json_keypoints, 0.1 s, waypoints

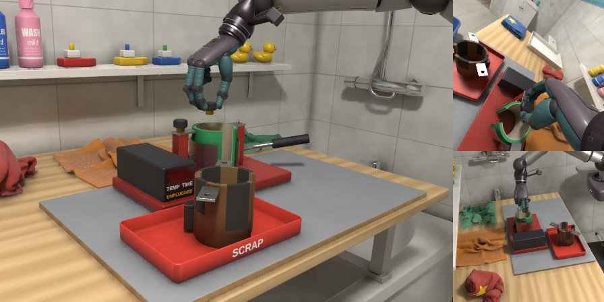R 592 318 191, 0 -1 -100, 7 100 -1, 22, tips 15 28 124, 23 64 125, 6 65 125, -10 42 57, -22 42 51. Camera -112 792 324, 78 -57 -26, -59 -81 4
{"arm": {"points": [591.2, 319.7, 310.6, 590.3, 297.3, 190.9, 593.2, 338.8, 190.4], "thumb": [15.3, 27.7, 123.8], "index": [23.3, 64.0, 124.8], "middle": [6.2, 64.6, 125.2], "ring": [-10.1, 41.6, 56.5], "little": [-21.6, 41.8, 50.9]}}

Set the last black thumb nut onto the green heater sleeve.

{"arm": {"points": [623.6, 234.6, 306.0, 632.0, 223.1, 186.0, 615.8, 245.5, 185.9], "thumb": [16.2, 43.5, 119.1], "index": [22.3, 57.2, 123.0], "middle": [6.0, 55.7, 121.6], "ring": [-10.4, 41.8, 56.5], "little": [-21.3, 42.0, 50.5]}}
